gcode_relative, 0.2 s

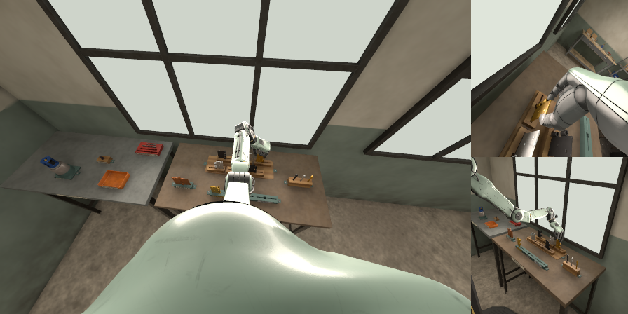R 648 -286 960, 0 0 -100, -31 -95 0, 22, tips 20 28 149, 20 85 150, 8 53 78, -14 49 71. Base. Camera 100 -14 1795, 55 -11 -83, -19 -98 0

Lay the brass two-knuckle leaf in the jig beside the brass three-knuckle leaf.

G91 G1 X0.0 Y0.0 Z21.7 A0.0 B0.0 C0.5 S7.4
M100 (middle) 0.0 0.5 -1.4
M100 (ring) 0.0 0.8 -2.4
